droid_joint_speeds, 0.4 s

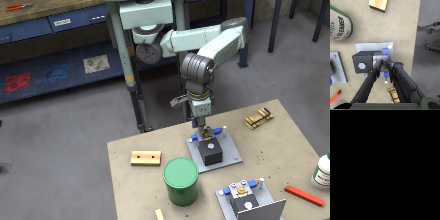R joints -70 106 70 101 69 106 47, 670 129 106, 0 0 -100, -99 -11 0, 18. Torso joints 591. Base. Camera 1336 40 903, -69 -2 -72, 9 99 -11

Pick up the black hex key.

[-0.18, 0.14, 0.22, -0.51, -0.25, 0.22, 0.37, 0.87, 0.000, 0.000, 0.000, 0.000]
